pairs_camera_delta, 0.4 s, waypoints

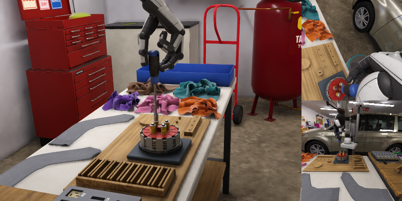R 11 -117 1036, -29 93 21, 93 23 28, 36, tips 21 38 177, 34 95 178, 9 95 178, -14 59 84, -31 57 76. Base. Camera 506, -4 -95 -30

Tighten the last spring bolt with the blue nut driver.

position x=-1 y=-1 z=+1 rotation rx=-1.5 ry=-45.4 rz=-14.7 grip=-1 thumb thumb_x=+0 thumb_y=+0 thumb_z=+0 index index_x=+0 index_y=+0 index_z=+0 middle middle_x=+0 middle_y=+0 middle_z=+0 ring ring_x=+0 ring_y=+0 ring_z=+5 little little_x=+1 little_y=-3 little_z=+5 | base forward=+0 left=+0 turn_left=+0.0
